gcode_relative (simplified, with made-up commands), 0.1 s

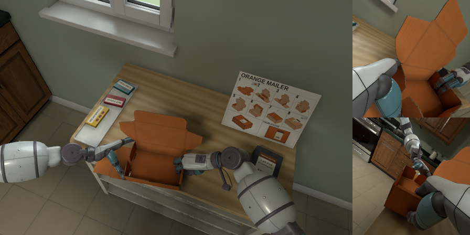R 615 -112 860, -2 24 -97, -9 97 24, 4, tips 22 55 150, 30 78 154, 6 80 153. L 577 103 868, -13 -91 -38, -99 11 6, 119, tips -13 7 146, 27 -160 130, 6 -161 131. Base. Camera 224 -156 1823, 55 15 -82, 34 -94 6

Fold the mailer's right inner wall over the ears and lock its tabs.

T1 G91 G1 X0.1 Y0.4 Z-4.3 A-3.6 B-0.3 C0.0 S0.0
